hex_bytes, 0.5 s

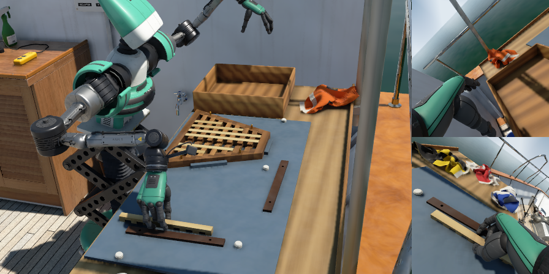R -155 796 997, 13 99 -3, -27 0 -96, 7, tips 15 30 124, 21 68 126, 6 34 76, -13 69 122, -19 33 63. L 186 576 2001, 0 100 0, -95 0 32, 96, tips 15 12 123, 21 -106 124, 4 -106 125, -12 -107 122, -28 -104 102. Base. Camera 1677, -3 48 88, 100 6 0

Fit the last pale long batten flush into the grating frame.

800800800800800800FFF8048327FA80079B80080080080080179F7FB800800800800800800800800800000800800800800800800800800800800800800800800800800800800
